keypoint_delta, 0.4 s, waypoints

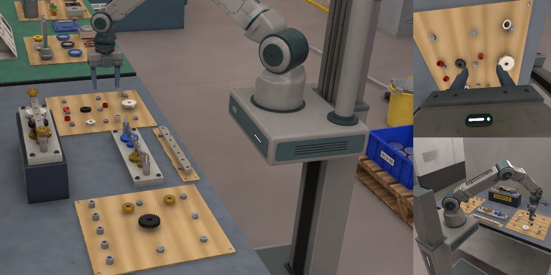R -304 782 1878, 0 100 0, 94 0 34, 65. Base. Camera 870, 2 46 89, 100 -5 0

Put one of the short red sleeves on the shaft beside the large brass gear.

R497541508499500501498500502 B500500500
